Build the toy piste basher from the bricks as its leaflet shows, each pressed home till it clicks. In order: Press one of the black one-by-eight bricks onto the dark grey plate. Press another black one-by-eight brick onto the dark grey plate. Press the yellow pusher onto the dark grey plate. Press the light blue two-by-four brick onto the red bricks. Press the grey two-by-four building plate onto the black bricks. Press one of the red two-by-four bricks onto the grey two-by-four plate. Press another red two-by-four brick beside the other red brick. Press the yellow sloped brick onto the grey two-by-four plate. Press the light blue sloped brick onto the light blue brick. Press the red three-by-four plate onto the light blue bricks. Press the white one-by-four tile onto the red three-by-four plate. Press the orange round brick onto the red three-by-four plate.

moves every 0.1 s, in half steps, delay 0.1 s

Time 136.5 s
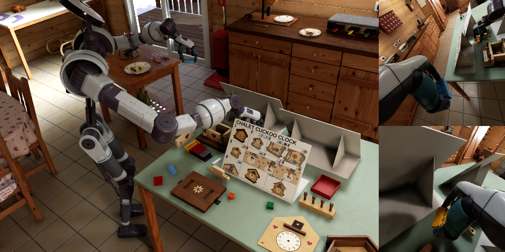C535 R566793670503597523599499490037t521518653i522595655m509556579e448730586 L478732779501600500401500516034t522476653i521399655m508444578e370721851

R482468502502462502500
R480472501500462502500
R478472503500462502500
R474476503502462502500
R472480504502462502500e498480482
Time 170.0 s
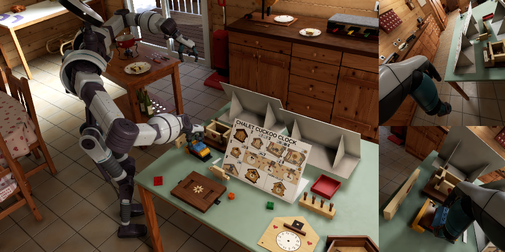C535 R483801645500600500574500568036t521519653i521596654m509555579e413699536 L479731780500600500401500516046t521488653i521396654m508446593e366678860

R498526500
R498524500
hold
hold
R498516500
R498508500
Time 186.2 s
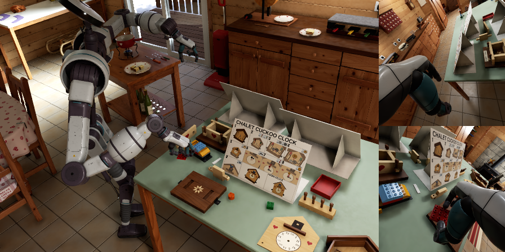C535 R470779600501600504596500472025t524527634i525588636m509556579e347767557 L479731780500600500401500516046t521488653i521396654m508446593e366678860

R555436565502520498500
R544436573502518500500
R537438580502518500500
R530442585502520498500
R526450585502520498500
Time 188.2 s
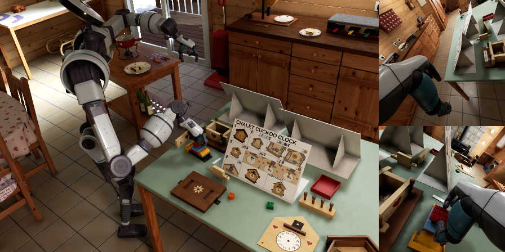C535 R487798641508599508568500427025t524527634i525588636m509556579e385777578 L479731780500600500401500516046t521488653i521396654m508446593e365678860

hold
R500502500500500498500
R500504500503500492500
R498506500504500487500
R498508498504500487500
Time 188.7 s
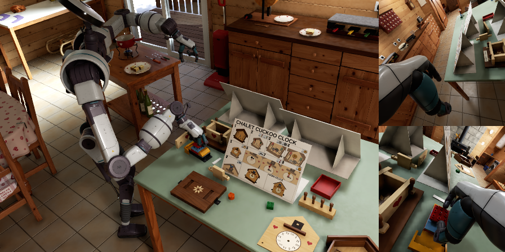C535 R487799641512599509568498426025t524527634i525588636m509556579e383777577 L479732780500600500401500516046t521488653i521396654m508446593e365678860

R498508498503500492500
R500506500501500496500
hold
hold
hold
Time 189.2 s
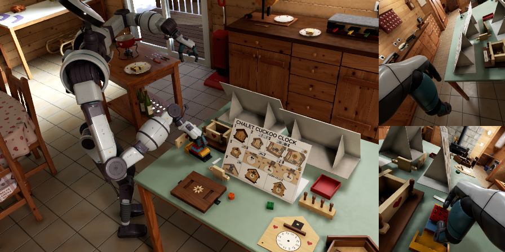C535 R487800641517598511568496426025t524527634i525588636m509556579e379777576 L479732780500600500401500516046t521488653i521396654m508446593e365678860

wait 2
R500502500
hold
R500502500
R500502500
R500504500
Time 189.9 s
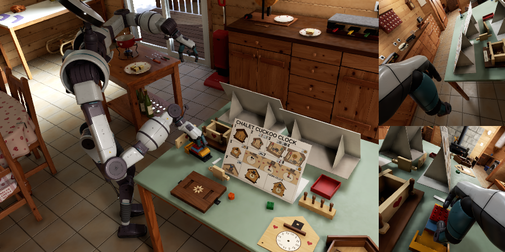C535 R487800641517598511568496426025t524527634i525588636m509556579e379777576 L479732780500600500401500516046t521488653i521396654m508446593e365678860

R500506500
R500510500
R500512500
hold
hold
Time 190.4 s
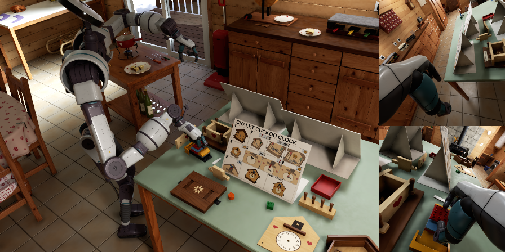C535 R487801641518598511567496426025t524527633i525589635m509556579e378777576 L479732780500600500401500516046t521488653i521396654m508446593e365678860

R500508498
R500506498
hold
R500506500
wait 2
Rt500502499i501496499
Rt499500500i500499500
Rt500499500i500501500
hold
Rt500498500i500502500
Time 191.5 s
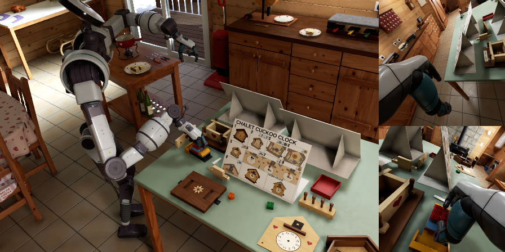C535 R487801641518598511568496426026t524526633i525589635m509556579e378777576 L479732780500600500401500516046t521488653i521396654m508446593e365678860

Rt500498500
Rt499494505i499506503m500500501
Rt498494507i497508506m500499506
Rt497496505i498506505m500498509
Rt498500502i499501502m500498509
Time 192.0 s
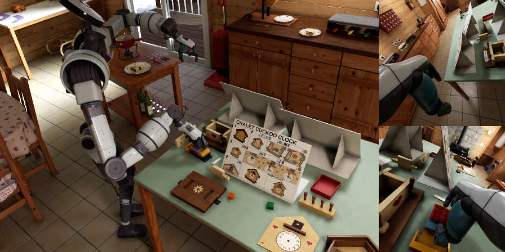C535 R487802641518598511568496426036t523520639i523597640m509555583e378777576 L479731780500600500401500516046t521488653i521396654m508446593e365678860

R500496500497502504500t499501500m500500507e516496502
R502488502492502513500i500498500m500500505
R506482501489500522500t502500500
R504484501485500526500
R504486499489500520500
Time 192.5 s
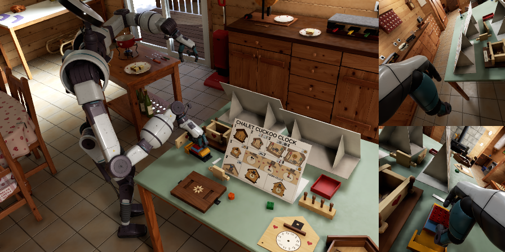C535 R487799641507600504567498426034t522520639i523596641m509554592e385777578 L479731780500600500401500516046t521488653i521396654m508446593e365678860

R502492500493500511500
hold
hold
Rt501503494i501497494
Rt501507494i502493494
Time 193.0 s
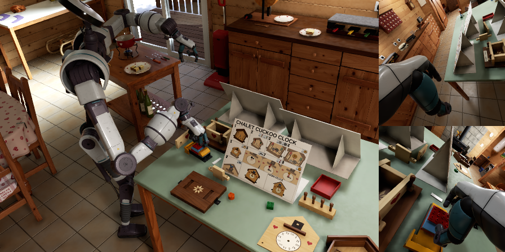C535 R487797640500600500567500426033t523521638i523595640m509554592e391776581 L479731780500600500401500516046t521488653i521396654m508446593e365678860

Rt501509495i502491496
Rt500510498i501490499
Ri501490500
Ri501489500
Rt500504500i500495500
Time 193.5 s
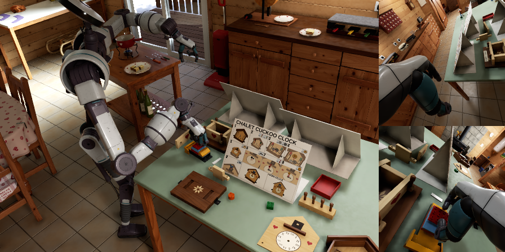C535 R487798641500600500567500426014t524533633i526581635m509554592e391776581 L479731780500600500401500516046t521488653i521396654m508446593e365678860

Rt500507500i500496500
Rt501500500i500498499
Rt501503498i502491497m500500498
Rt500499500i500499500m500500501
Rt500503501
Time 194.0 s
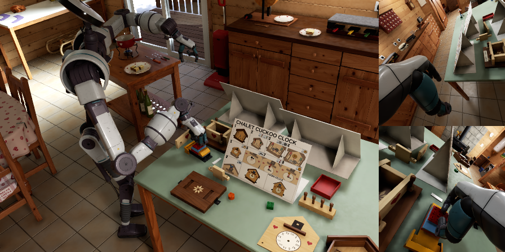C535 R487798641500600500567500426005t525538632i527572634m509554592e391776581 L479731780500600500401500516046t521488653i521396654m508446593e365678860

Rt500503501
Rt501506498i501495498m500500498
R500504500t500502500i500501500m499500500
R500510500
R498518500t499499501
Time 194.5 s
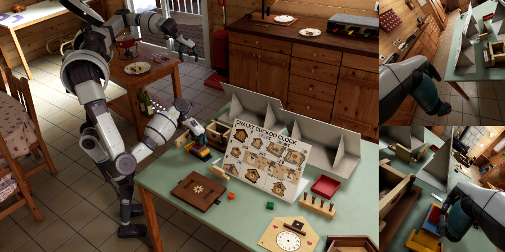C535 R487798641500600500567500426001t525542633i527573634m508554592e391776581 L479731780500600500401500516046t521488653i521396654m508446593e365678860

R498524498
R498532498
R498538500
R498542500i499502503
R498540500t501502501i500500502m500500498
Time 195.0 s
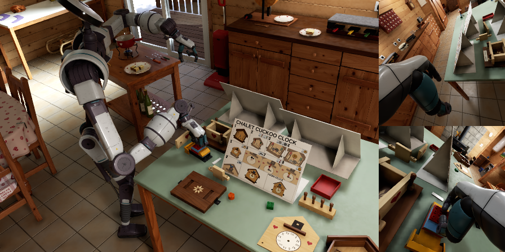C535 R487800641502600500567499426002t524542631i527574632m508554593e389777581 L478732780500600500401500516046t521488653i521396654m508446593e365678860

R498540500496500501500t501506500i500496501m501499496
R496540501489500495500t502510498i501492499e493502495
R496540503485498492500t502511498i501490498m500500496
R497536504485498492500t501506499i501494500m500500496
R496534503487498494500t501500502i500498502m500500496
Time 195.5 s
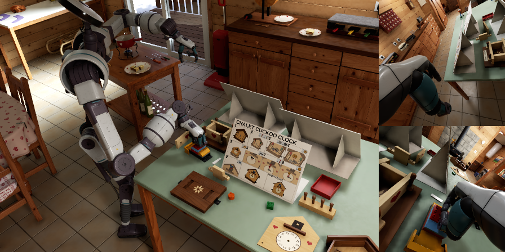C535 R487801641509599492566488426000t525551627i528569630m509554587e389777580 L478732780500600500401500516046t521488653i521396654m508446593e366678860

Rt499489506i498506506m500499504
R498528500t499486507m500501507
R498522500t499484508m500500504
Rt499482509i498506505m500501502
Rt500481509i499507505m500501501
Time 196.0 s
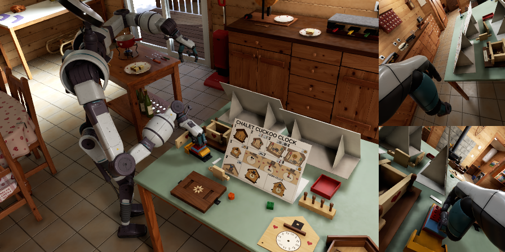C535 R487801641511599490566485427000t524549628i527571632m509553591e389777580 L479732780500600500401500516046t521488653i521396654m508446593e366678860

Rt500481510i498507505
Rt500481509i498508505
Rt500480510i498508505
R502502500500500500500t500479510
Rt500478510i498508505
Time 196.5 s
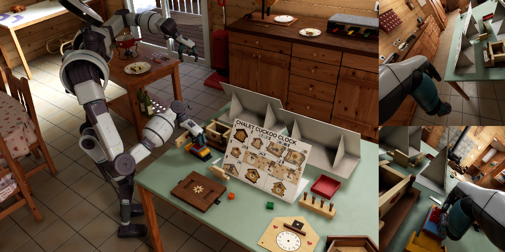C535 R487800640511599490566485427000t524544631i527575635m509554593e389777580 L479731780500600500401500516046t521488653i521396654m508446593e366678860

Ri500502501
Ri501496498
Rt501489505i501495497
Rt501491504
R498512502498500502500t500492504
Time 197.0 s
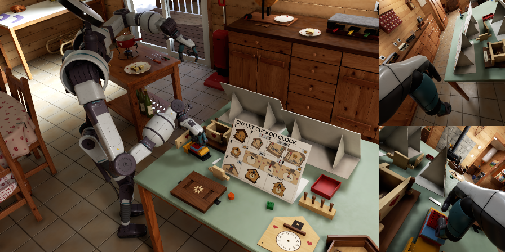C535 R488798640512599491566485426009t524536635i526576636m509554593e390776580 L479731780500600500401500516046t521488653i521396654m508446593e365678860

R498502502501500506500t500493503
R496490503505498507500t500494502
R496476501510498511500t500497501
R498464498510500513500t500506498
R498464500508500513500t500509497
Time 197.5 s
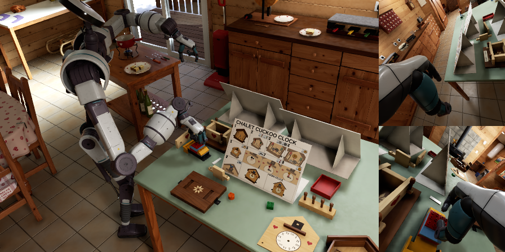C535 R487795641505600496568493427013t524531637i526576636m509554593e391777581 L479731780500600500401500516046t521488653i521396654m508446593e365678860

R496478501505500509500t500509497e508504515
R498492500e498506512
hold
Rt500501499
hold
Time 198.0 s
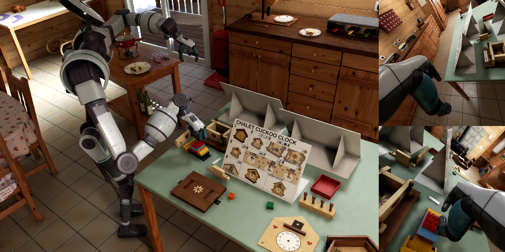C535 R487790641500600499568499426003t524541634i526576636m509554593e393777583 L479731780500600500401500516046t521488653i521396654m508446593e365678860

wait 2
R500502502
Re497508508
hold
R498504500
hold
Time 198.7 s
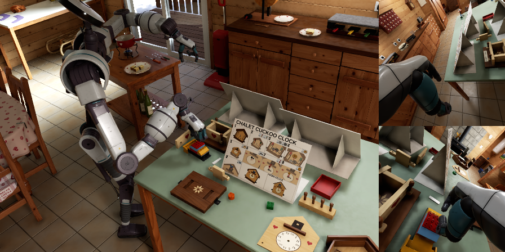C535 R486791641500600499568499426003t524541633i526576636m509554593e392778584 L479732780500600500401500516046t521488653i521396654m508446593e366678860

hold
R496512503
R495524507502500502500
R493532509
R493530509502500500500
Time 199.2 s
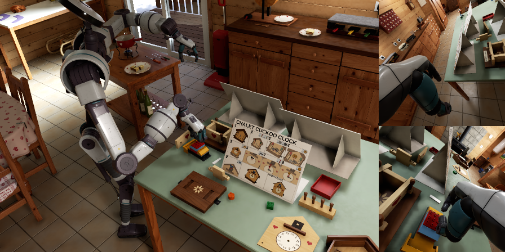C535 R486794642499600500568500427003t524541633i526576636m509554593e390779585 L479731780500600500401500516046t521488653i521396654m508446593e365678860

R495522505
hold
R498508500
R500514500
R500522500
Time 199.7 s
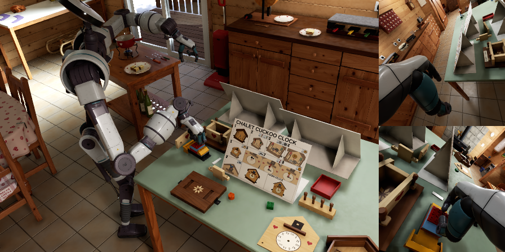C535 R485797643500600500568500426003t524541633i526576636m509554593e388780585 L479731780500600500401500516046t521488653i521396654m508446593e365678860

R500526500
R498530502e489500495
R496536503
R498540500
R498544500t500499502i499500504
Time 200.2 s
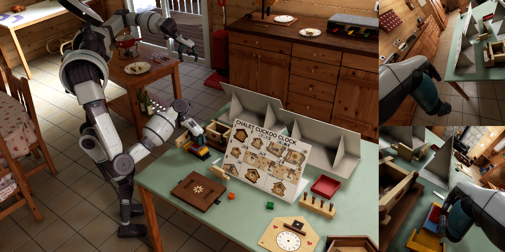C535 R485800643502600500567499426003t524542631i527575633m509554593e387780585 L478731780500600500401500516046t521488653i521396654m508446593e365677860

R496542503494498499500t500499503
R497542504487498494500i499501505
R497542504485498492500t500499504i499501505
R496542503485498490500t501498505i499501505
R498542500487500494500i499501505
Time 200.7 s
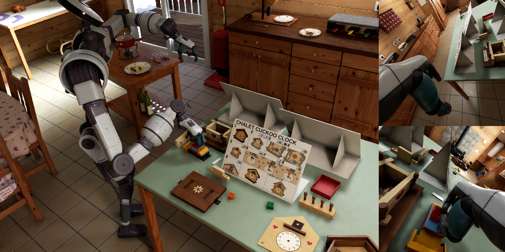C535 R485800643508600494567490426001t523544630i527576633m509554593e386780585 L478732780500600500401500516046t521488653i521396654m508446593e366678860

R500542498494500501500t501494507i499501505
R503530496
R503518496t501491509
R503508496501500506500t501490508i499502504
R501500496503500506500t502490508i499504504e508496497
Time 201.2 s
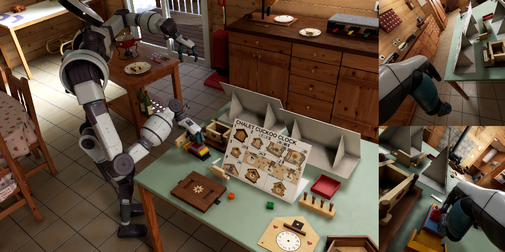C535 R485800643511599490567485427000t524545631i527573636m509554593e386780585 L478732780500600500401500516046t521488653i521396654m508446593e366678860

R502494498505500507500t501490507
R502488498507500509500t501491505i499504501
R502476500509500509500t500493502i500501498
R502466500509500509500t500499498i501499496
R500464500507500507500t499505495i501498497e511504519
